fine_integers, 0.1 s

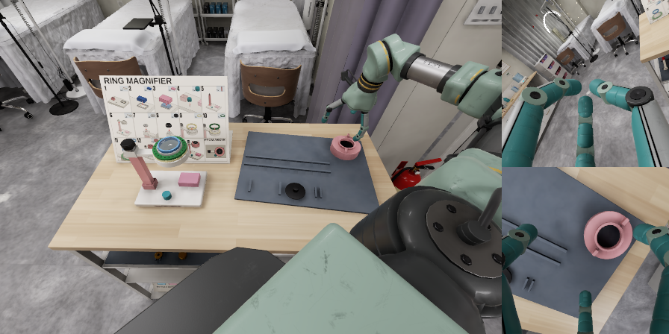R 341 -675 962, 19 -11 -98, -74 -67 -7, 116, tips 0 -66 147, 57 33 147, -57 33 147. L 255 473 1122, 96 -27 -10, -28 -94 -18, 12, tips 0 14 147, 12 -7 146, -13 -7 146. Base. Head -40 49. Camera 81 -51 1422, 50 -42 -75, -64 -77 0
34148,-67461,96175,28315,-12736,3385,11585,0,-6594,14704,5717,3277,14679,-5708,3303,14687,25538,47340,112212,22252,-5178,20728,1225,0,1419,14666,1174,-707,14646,-1256,-723,14638,0,0,0,-6974,8512

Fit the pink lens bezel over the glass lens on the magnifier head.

33059,-71280,92359,28743,-12486,749,11636,0,-6610,14701,5745,3296,14674,-5733,3326,14682,25554,47335,112215,22252,-5158,20718,1247,0,1394,14712,1178,-719,14642,-1237,-701,14626,-6,-2,2,-6974,8512
